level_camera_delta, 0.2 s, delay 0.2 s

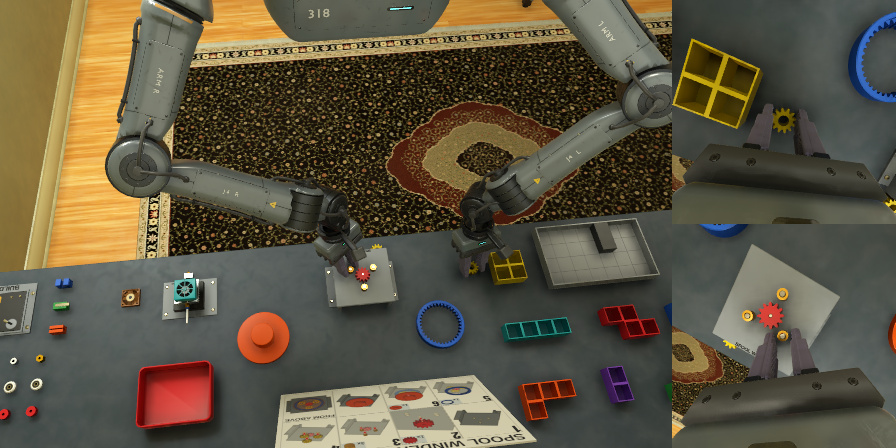R 42 1074 442, 23 95 -23, -69 0 -72, 22. L 341 1124 461, 12 94 -32, -94 0 -33, 32. Base. Camera 1942, 1 89 45, 100 -1 0

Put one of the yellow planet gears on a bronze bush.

R498489501500500500497 L497489501500500500480 B500500500
